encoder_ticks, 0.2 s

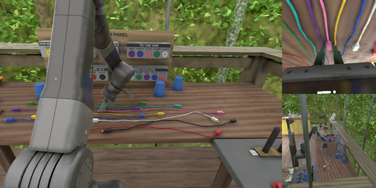R joints 9 42 88 37 61 -119, 519 -5 27, 2 53 -85, -100 4 0, 20. Torso joints 380. Base. Camera -136 -151 443, 89 -7 -46, -7 -100 2
2150,2521,3052,2474,2737,696,20,380,0,0,2048

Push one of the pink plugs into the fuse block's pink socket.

2151,2526,3053,2476,2730,691,20,380,0,0,2048
